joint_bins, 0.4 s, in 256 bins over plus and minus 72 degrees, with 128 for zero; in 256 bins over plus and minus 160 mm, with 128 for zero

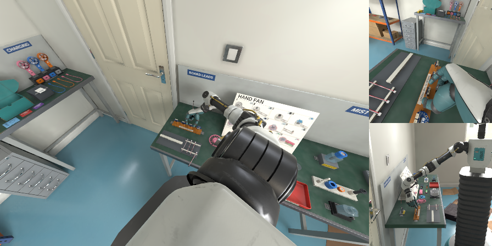R joints 2 54 65 103 -67 -43, 359 -477 854, -14 47 -87, 95 30 1, 22, tips 15 21 124, 15 74 126, 6 43 74, -10 41 65, -21 39 59. Torso joints 444. Base. Head -48 52. Camera 41 -62 1540, 41 -45 -79, -74 -67 0

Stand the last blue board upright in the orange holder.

109 140 155 125 148 139 60 128 128 128 128 128 128 128 128 128 128 128 128 128 128 128 128 128 128 128 128 128
